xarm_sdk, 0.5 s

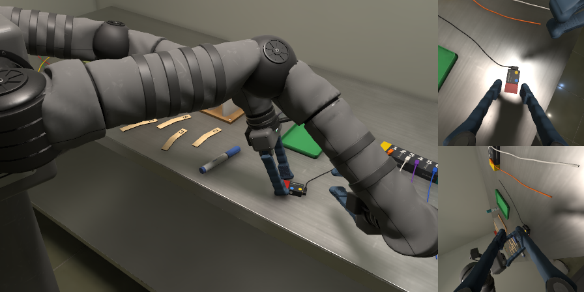R 565 -432 94, 48 78 -41, -32 -28 -91, 22. L 547 -303 22, 19 -33 -93, -86 -50 0, 44. Camera -75 -747 656, 55 59 -58, 74 -67 2
right.set_servo_cartesian([565.1, -431.9, 93.9, -114.3, 6.5, -34.5])
right.set_gripper_position(152)
left.set_servo_cartesian([547.1, -303.0, 22.3, 179.8, -22.2, -59.7])
left.set_gripper_position(302)

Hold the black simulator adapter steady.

left.set_servo_cartesian([546.8, -303.7, 20.1, 179.8, -22.3, -59.7])
left.set_gripper_position(28)
